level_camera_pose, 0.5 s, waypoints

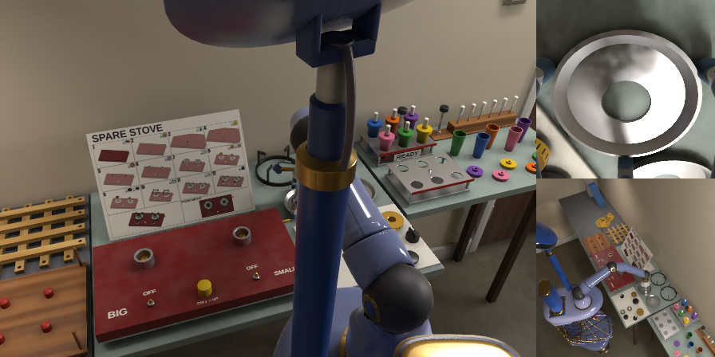R 108 931 1049, -1 100 -1, 56 1 83, 137, tips 0 -76 147, 66 38 147, -67 38 147. Base. Camera 948, -1 63 78, 100 1 0
R527733512499600499556501583137t500500500i500500500m500500500 B500500500

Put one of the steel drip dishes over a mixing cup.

R527732512499600499556501583116t500513503i482490504m517490504
